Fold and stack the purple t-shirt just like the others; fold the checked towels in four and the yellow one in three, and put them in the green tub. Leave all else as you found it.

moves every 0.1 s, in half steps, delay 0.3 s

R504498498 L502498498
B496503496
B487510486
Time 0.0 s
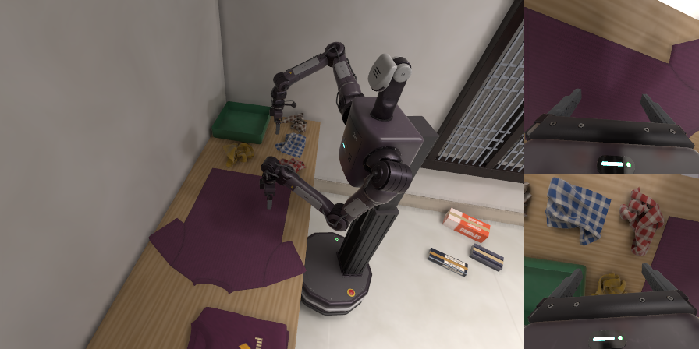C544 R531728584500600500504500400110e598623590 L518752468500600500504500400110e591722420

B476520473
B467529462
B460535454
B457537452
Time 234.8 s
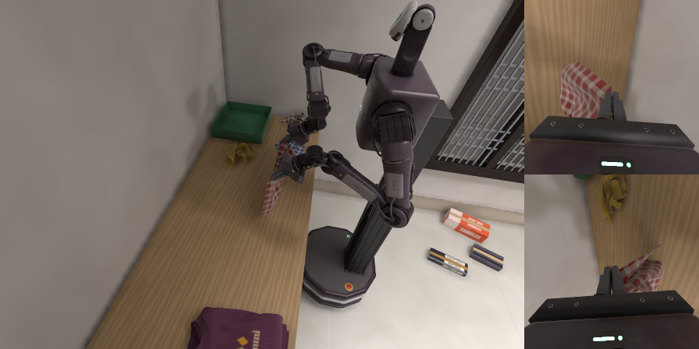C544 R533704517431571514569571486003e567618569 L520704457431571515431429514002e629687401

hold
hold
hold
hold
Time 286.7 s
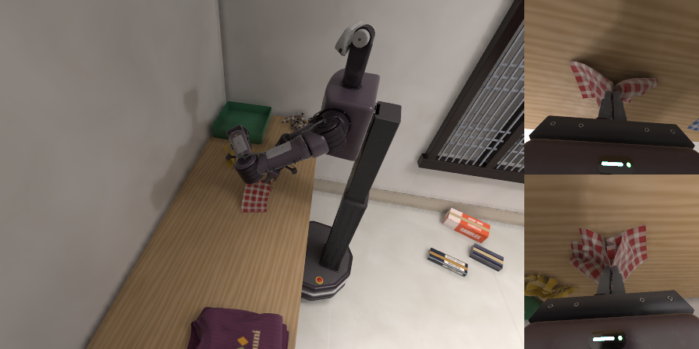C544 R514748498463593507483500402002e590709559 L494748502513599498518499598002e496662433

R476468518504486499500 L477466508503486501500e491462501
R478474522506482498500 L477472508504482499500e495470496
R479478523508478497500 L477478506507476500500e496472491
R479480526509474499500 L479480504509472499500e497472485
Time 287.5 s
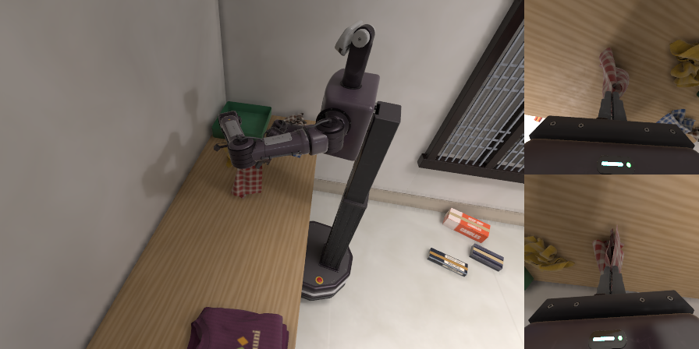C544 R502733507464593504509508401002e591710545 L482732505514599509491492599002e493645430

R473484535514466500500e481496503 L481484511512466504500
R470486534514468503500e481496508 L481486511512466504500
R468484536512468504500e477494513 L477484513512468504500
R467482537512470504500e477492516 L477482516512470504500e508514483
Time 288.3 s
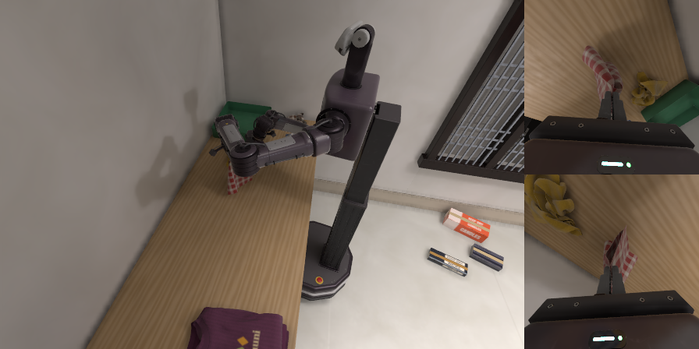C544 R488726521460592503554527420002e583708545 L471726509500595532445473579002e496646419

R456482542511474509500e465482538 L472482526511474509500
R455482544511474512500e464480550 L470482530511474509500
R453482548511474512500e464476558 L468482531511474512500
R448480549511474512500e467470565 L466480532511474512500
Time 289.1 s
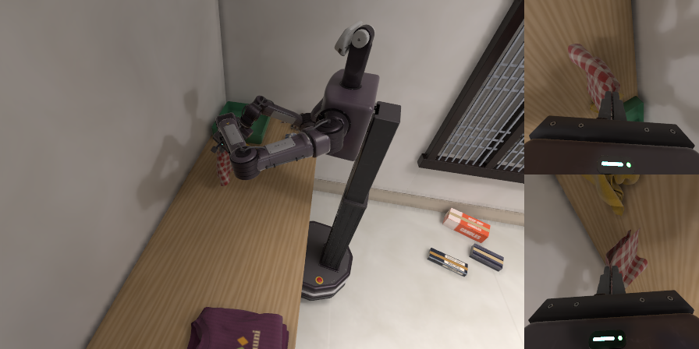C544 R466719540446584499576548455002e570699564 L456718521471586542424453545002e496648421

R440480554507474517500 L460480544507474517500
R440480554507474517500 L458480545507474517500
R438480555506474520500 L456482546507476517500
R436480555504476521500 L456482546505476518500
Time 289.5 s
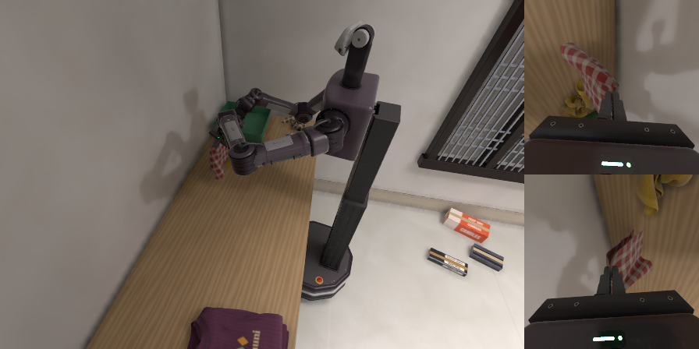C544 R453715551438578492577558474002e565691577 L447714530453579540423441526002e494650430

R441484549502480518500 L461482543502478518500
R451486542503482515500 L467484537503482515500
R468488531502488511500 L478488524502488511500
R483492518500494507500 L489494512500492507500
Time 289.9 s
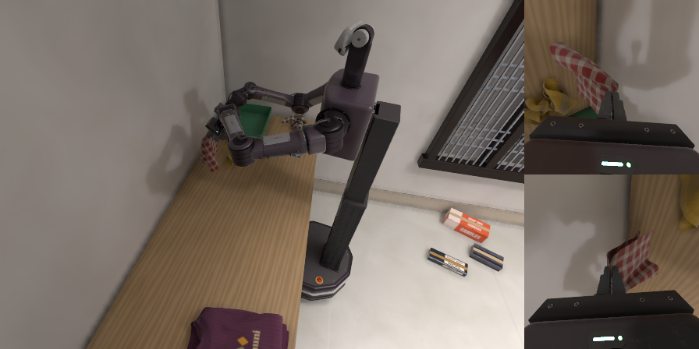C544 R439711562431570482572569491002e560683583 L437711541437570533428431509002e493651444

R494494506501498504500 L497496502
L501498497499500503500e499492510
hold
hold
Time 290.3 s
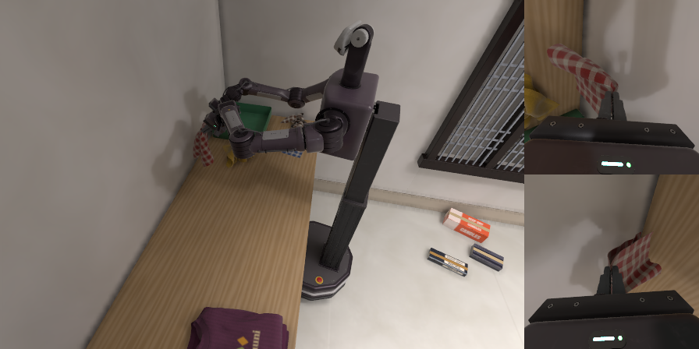C544 R432709568428565476567574498002e557679584 L432709547429565528433426502002e493652450

hold
hold
L505498497
hold
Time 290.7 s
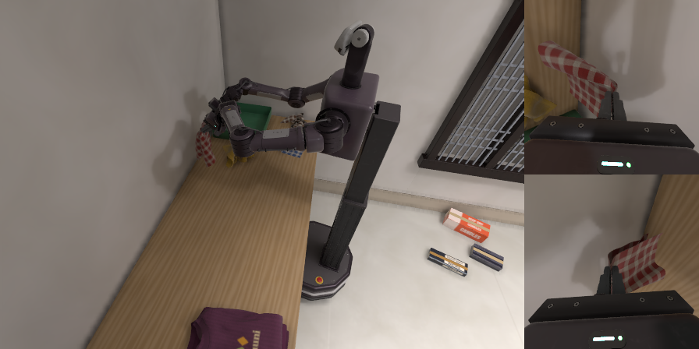C544 R432709568428565476567574498002e557679584 L432709547429564528433425502002e493651450

hold
hold
L502500496
hold
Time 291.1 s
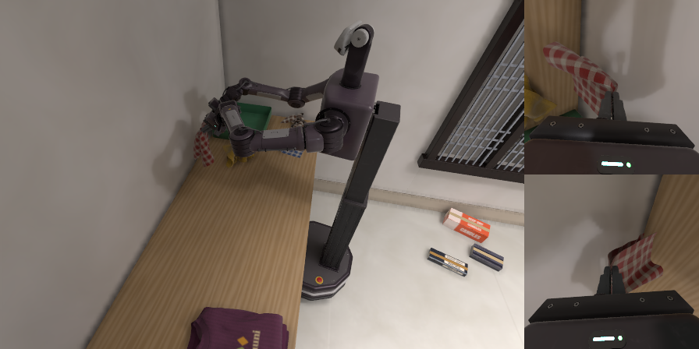C544 R432709568428565476567574498002e557679584 L432709547429564528433425502002e493650450

hold
hold
hold
hold
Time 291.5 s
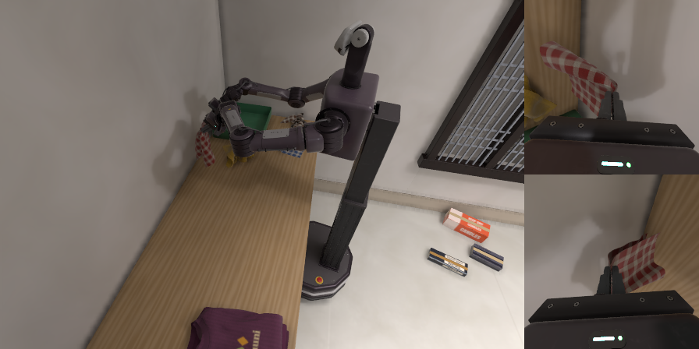C544 R432709568428565476567574498002e557679584 L432709547429564528433425502002e493651450

hold
hold
hold
hold
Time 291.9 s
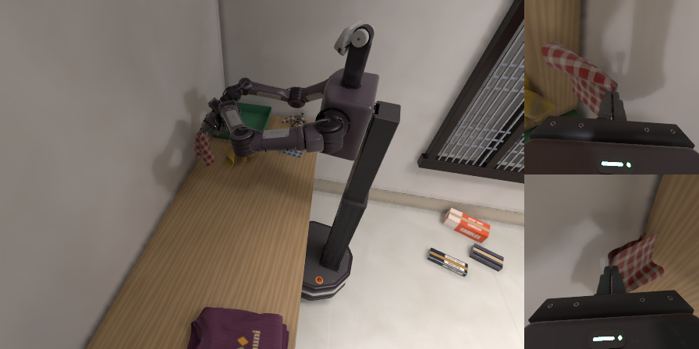C544 R432709568428565476567574498002e557679584 L432709547429564528433425502002e493651450

hold
hold
hold
B501497499
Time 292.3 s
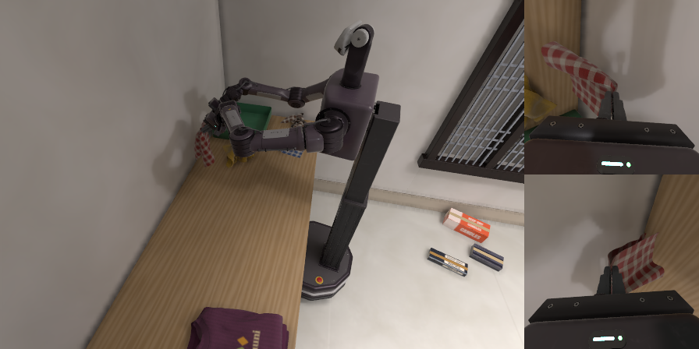C544 R432709568428565476567574498002e557679584 L432709547429564528433425502002e493651450

B504489496
B508479493
B511469489
B514460486
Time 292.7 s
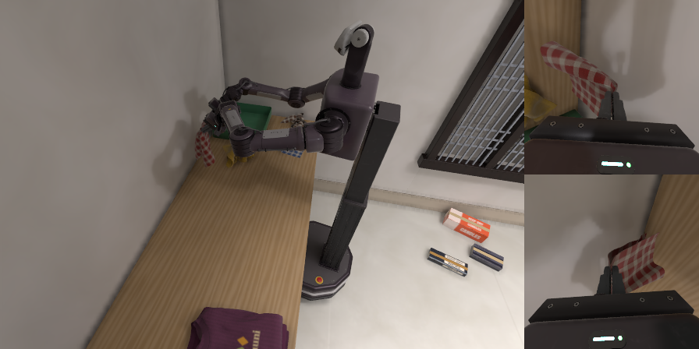C544 R432709569427565476567574498002e558679586 L432709547429564529433425502002e493651453

B516452483
B518447482
B519444480
B520442480
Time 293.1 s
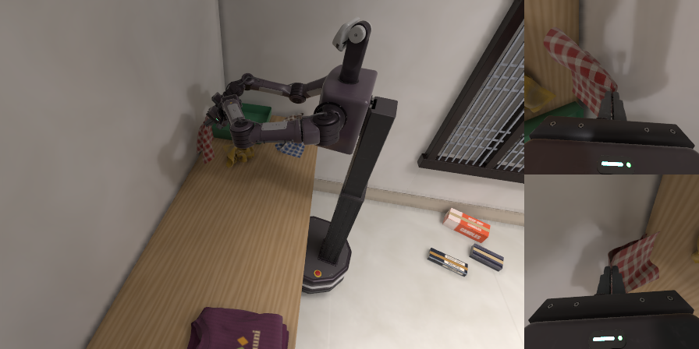C544 R435709591427565479567574496002e563678606 L435709570430564531433426505002e493651476

B520442480
B519444480
B518447481
B516453483
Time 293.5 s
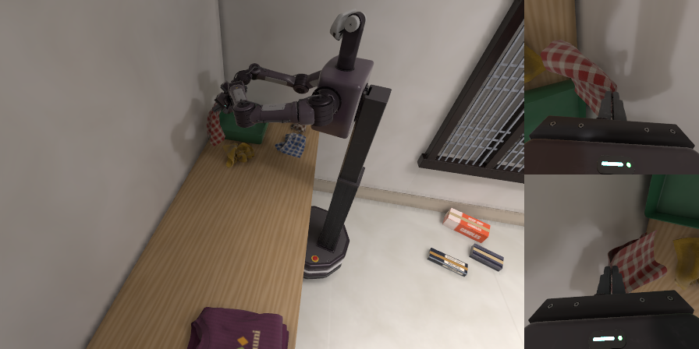C544 R444709628426565483566574492002e572679635 L442709607432564535434425509002e494651509

B513461486
B510470489
B508479493
B504489496
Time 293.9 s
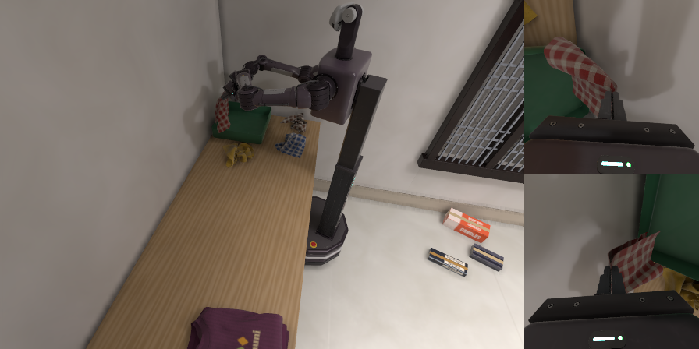C544 R454709662425565487566574487002e581679659 L450709641434564539435425513002e496650537

hold
hold
hold
hold
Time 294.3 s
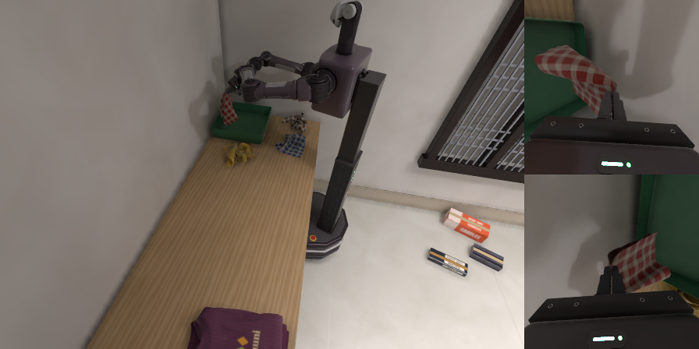C544 R457709673425565489566574486002e584679666 L454709652435564540435425514002e497650545

hold
R503500506
hold
hold
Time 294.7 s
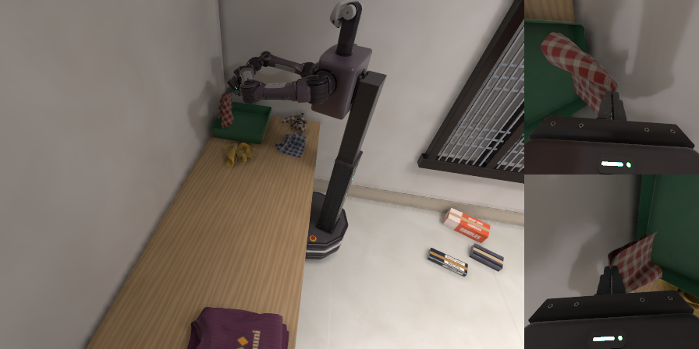C544 R457709671425565489566574486002e584679666 L453709650435564540435425514002e497650545

hold
hold
R503498497500500500500 L501498499
R503502500 L501502499
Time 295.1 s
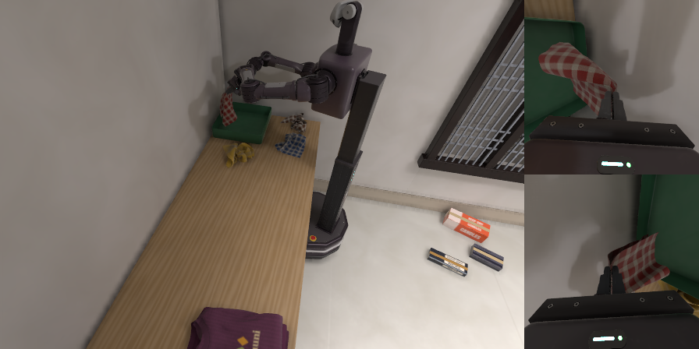C544 R457709672425565489566574486002e584679666 L453709651435564540435425514002e497651545

R503514500e493510498 L503514497e501518504
R503530497e493530498 L503530497e501534504
R503540497e493540498 L502540496e501544504
R501536499e493536498 L500536497e501540504
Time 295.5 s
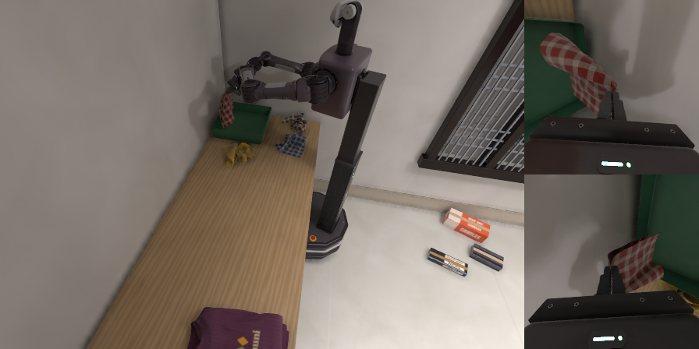C544 R457710672425565489566574486002e584680666 L453710651435564540435425514002e497652545

R501524499e493524498 L503524497e501530504
R504508499 L503508497
R504498499
hold
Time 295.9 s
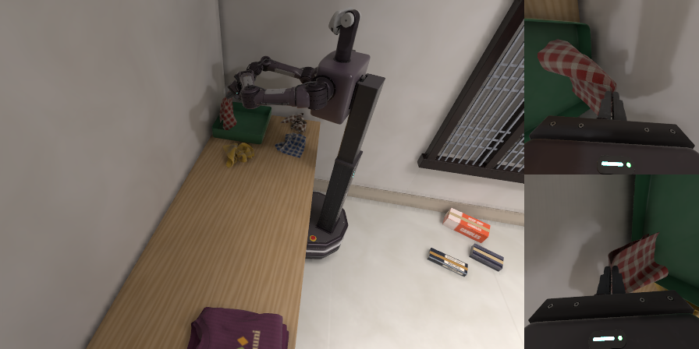C544 R457719672425565489566574486002e583688666 L453718651435565540435426514002e497660545

hold
hold
hold
hold
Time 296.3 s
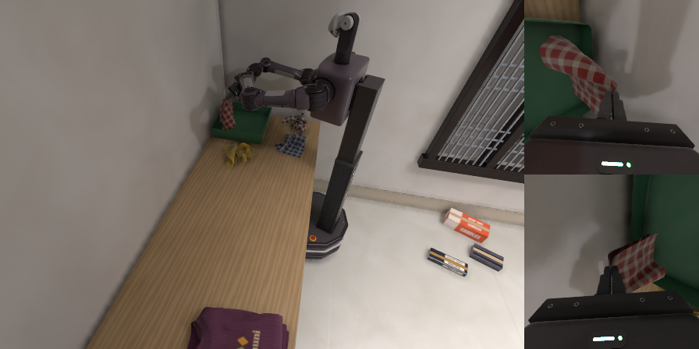C544 R457719672425565489566574486002e583688666 L453719651435564540435425514002e497660545

hold
hold
hold
L503498497
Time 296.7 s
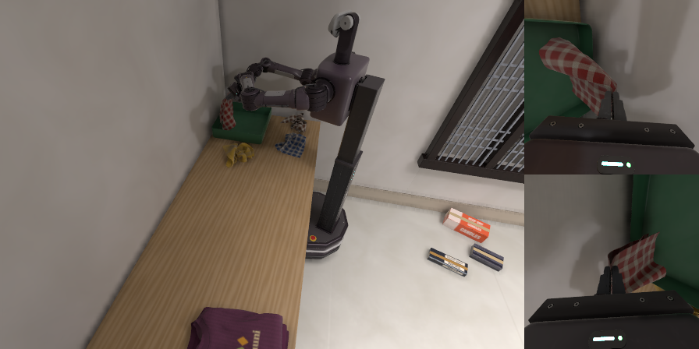C544 R457719672425565489566574486002e583688666 L453719651435564540435426514002e497661545

hold
hold
hold
hold
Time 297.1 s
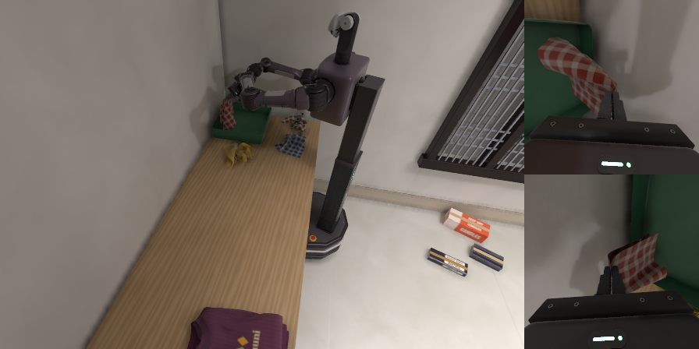C544 R457719672425565489566574486002e583688666 L453719651435564540435425514002e497661545

hold
hold
hold
hold
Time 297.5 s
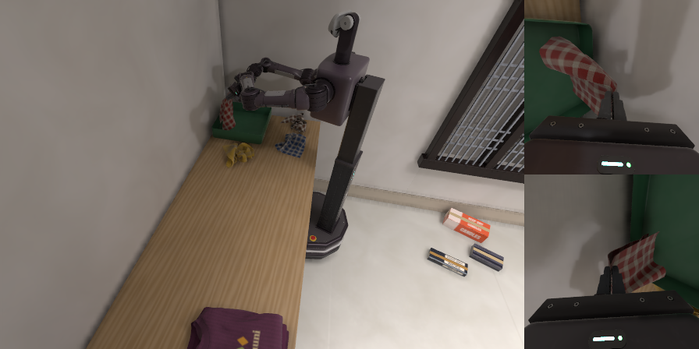C544 R457719672425565489566574486002e583688666 L453719651435564540435425514002e497661545

hold
hold
hold
hold
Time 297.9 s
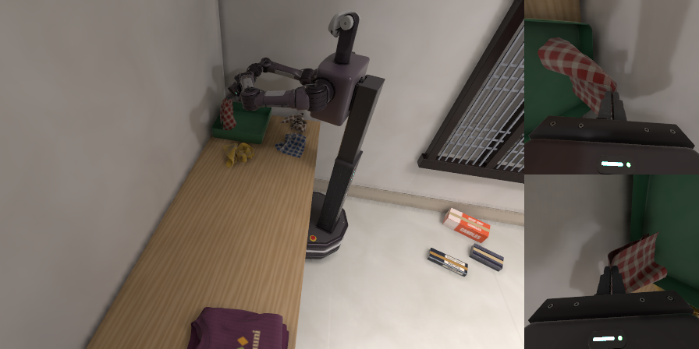C544 R457719672425565489566574486002e583688666 L453719651435564540435425514002e497661545

hold
hold
Re496484510
Re500472523
Re499464528
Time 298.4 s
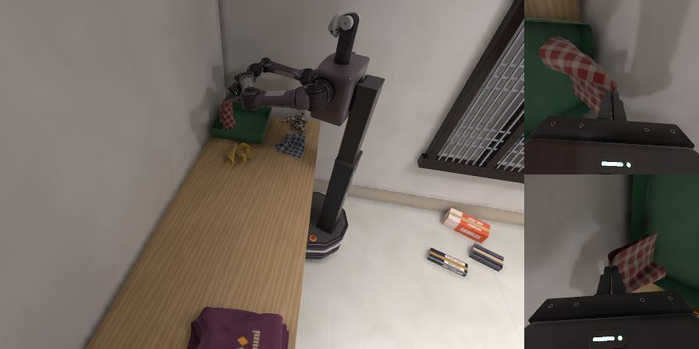C544 R457719672425565489566574486002e583688666 L453719651435564540435425514002e497661545

Re498462527
Re498460524
Re495460521
Re494460520
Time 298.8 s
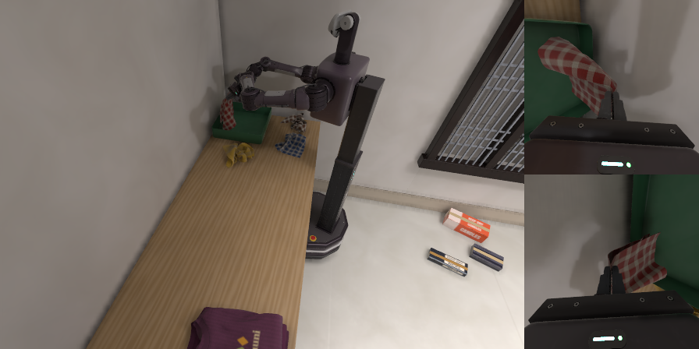C544 R457719672425565489566574486002e585682672 L453719651435564540435425514002e497661545

Re494460517
Re493460513
Re491458511
Re489460508
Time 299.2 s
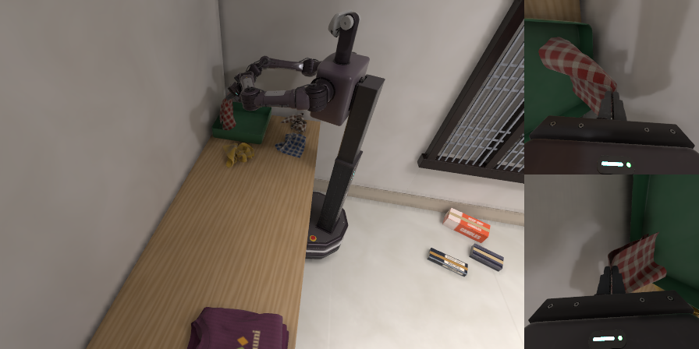C544 R457719672425565489566574486002e585674677 L453719651435564540435426514002e497661545

Re489460505
Re486462503
Re487460501
Re486458500
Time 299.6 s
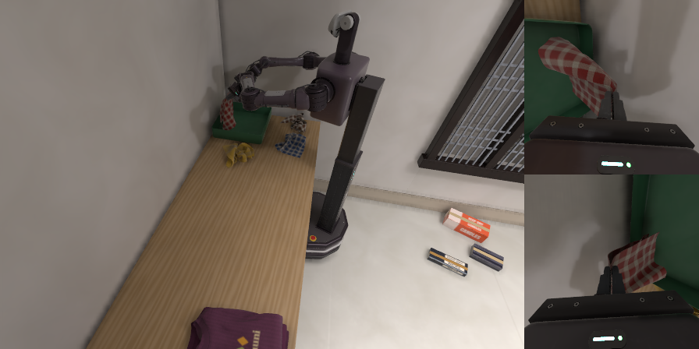C544 R457719672425565489566574486002e585665680 L453719651435564540435425514002e497660545

Re486460497
R501500499e485472493 L500498497
R500502500 L494502497499498501500
R494510500500498503500 L490510498496496501500
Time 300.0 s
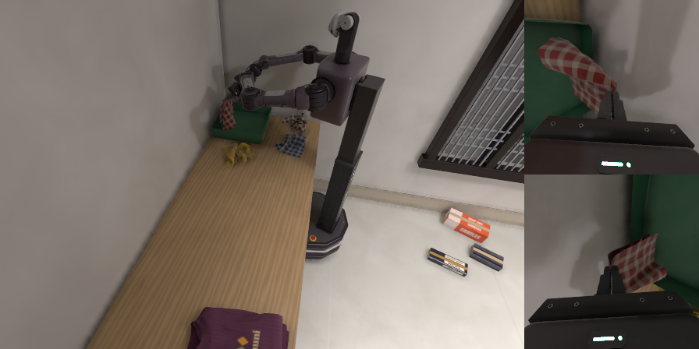C544 R457719672425565489566574486002e584656682 L453719651435564540435425514002e497661545

R487520501498496504500 L486518500494494503500
R480524502497496506500 L479522501491490505500
R476526504494494506500 L476528501491488508500
R474528502494492506500 L474530502491486508500
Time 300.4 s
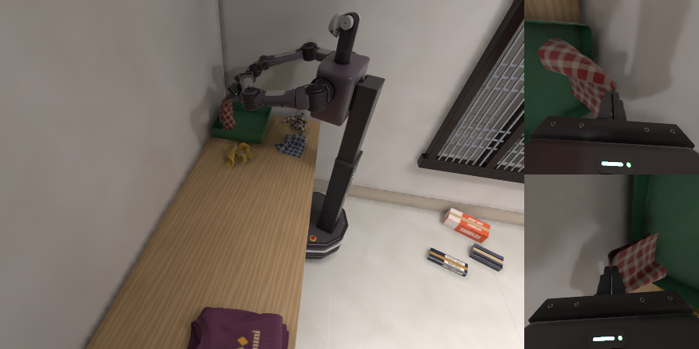C544 R456721672424564488565575487002e582656680 L451721651434565538435425514002e498661548

R474528502496492507500 L473530501490486507500
R477528502496494507500 L476526501491488505500
R480524502496496504500 L480522500493490507500
R486516500497496503500 L484518498494492506500
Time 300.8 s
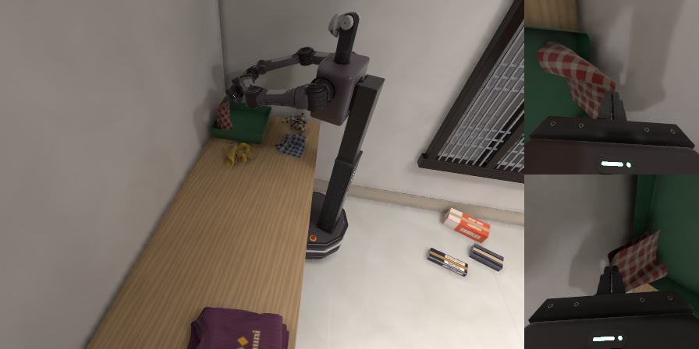C544 R449727673423560481563577487002e575662673 L445727652427563527438423513002e503664558

R493508498498498504500 L492510497496494504500
R500504497 L496504496
R506498497501500501500
hold
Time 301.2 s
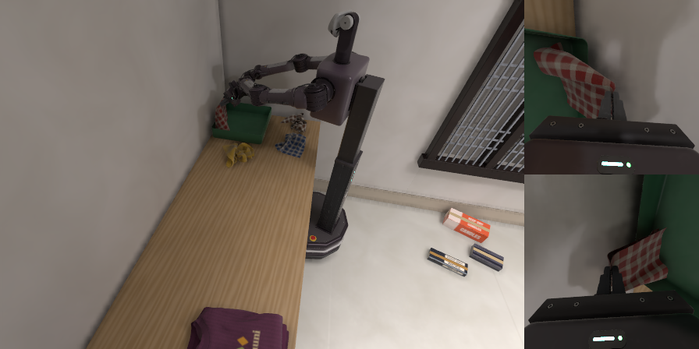C544 R444733674422557476561578487002e568667663 L441733653423562518440421513002e508666566

R509494497500500500500 L504496496500498500500
R509496497
hold
hold
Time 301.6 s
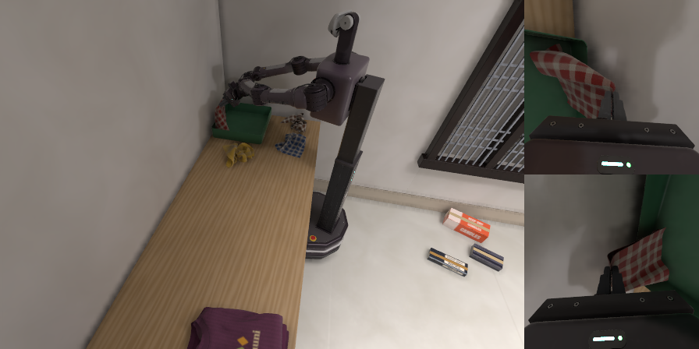C544 R444733674421556475560579487002e567668661 L440733653423561517440421513002e508666566

hold
hold
L502498496
hold
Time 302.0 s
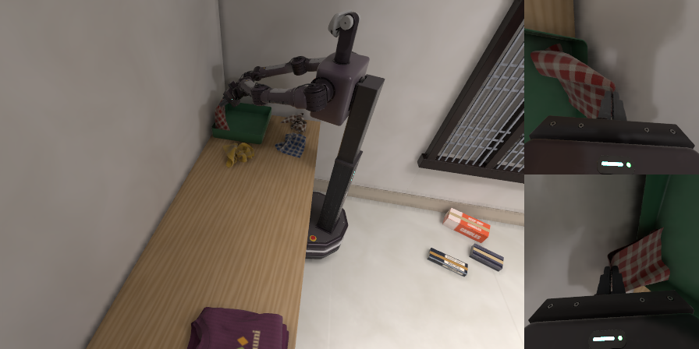C544 R444734674421556475560579487002e567668661 L440733653423561517440421512002e508666566

hold
hold
hold
hold
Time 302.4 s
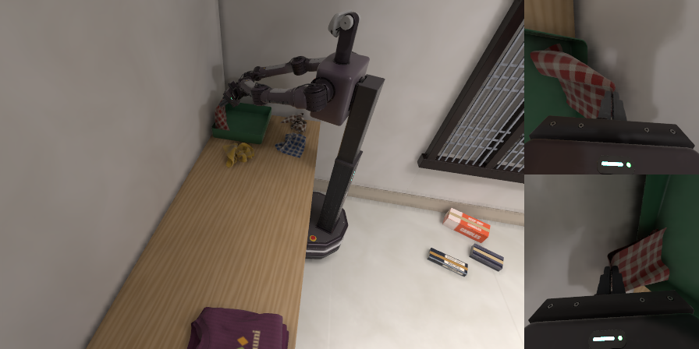C544 R444734674421556475560579487002e567668661 L440733653423561517440421512002e508666566

hold
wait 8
R511498495 L503502494
R514504492 L503508494
R513514493 L504518496
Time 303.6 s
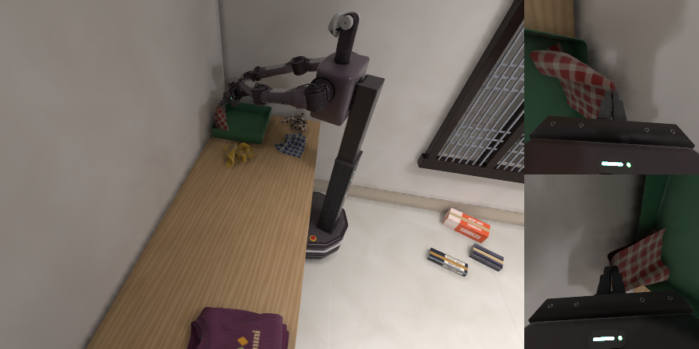C544 R444734674421556475560579487002e567668661 L440733653423561517440421512002e508666566

R511522495 L506526497
R513526493 L507530496
R516526493501500499500 L511528495500500497500
R528524492500500494500 L526524492499502493500
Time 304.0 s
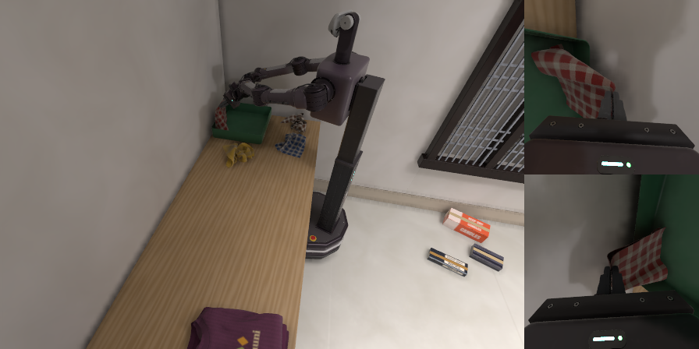C544 R445737674421556475560579487002e567670660 L440737653423561516440421512002e510668567

R541520488497500491500 L536522488499500490500
R550516488496500487500 L541518488497500489500
R550516488497500486500 L545518490496500487500
R544518488497500486500 L541520488496500487500
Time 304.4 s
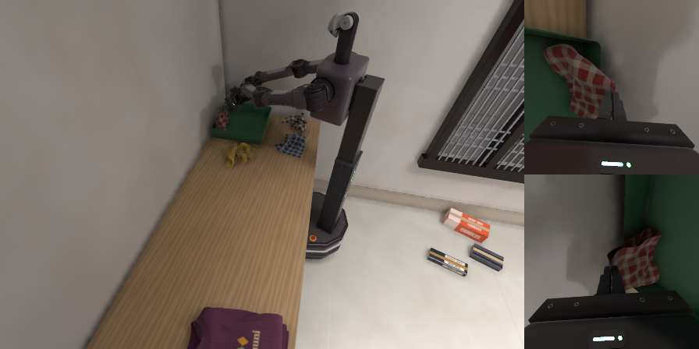C544 R449744673423559475563576487002e570671663 L445744652426565516436424513002e510671566

R541522488497500489500 L537524487496500487500
R537522489497500489500 L534524489499500487500e507506507
R537524489497500489500e503496506 L534524489500500489500
R536522491499500490500 L534522489499500490500
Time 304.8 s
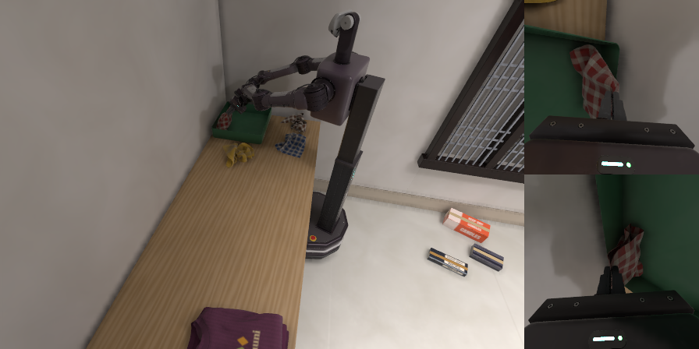C544 R458748671430566474571569485002e576670671 L453748650432572514429431515002e510673565

R536522491499500490500 L536524488497502489500
R536524491500502489500 L536524491497502489500
R536524491500502489500 L533524491500502489500
R530520491499500490500 L530522491502502490500
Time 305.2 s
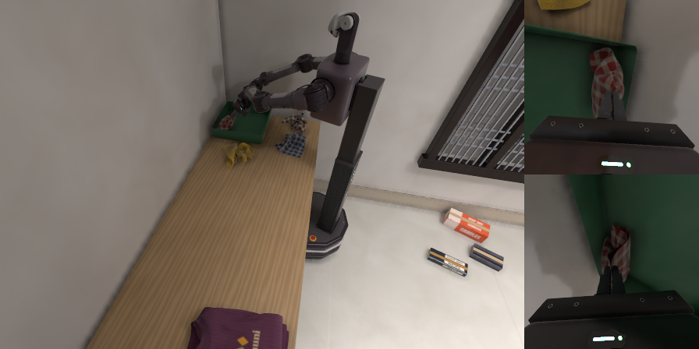C544 R466754669435571473576563484002e579669674 L461754649439578514424437516002e510675564

R526518492499500493500 L524518491500500492500
R519512493500500494500 L517512492500500494500
R513508496 L511506495
L504502496
